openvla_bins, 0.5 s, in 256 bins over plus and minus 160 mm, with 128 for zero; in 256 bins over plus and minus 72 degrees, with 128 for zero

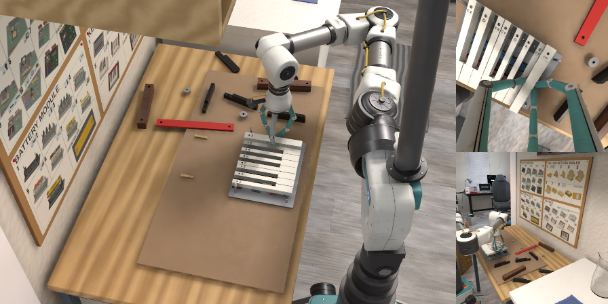R 140 -43 1923, -1 65 76, 23 -74 64, 17, tips 0 -21 199, 8 9 197, -8 9 197. Base. Camera 1513, -1 -64 -77

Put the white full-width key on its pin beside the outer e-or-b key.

128 129 130 128 128 128 27 128 118 131 131 134 130 125 134 130 128 128 128
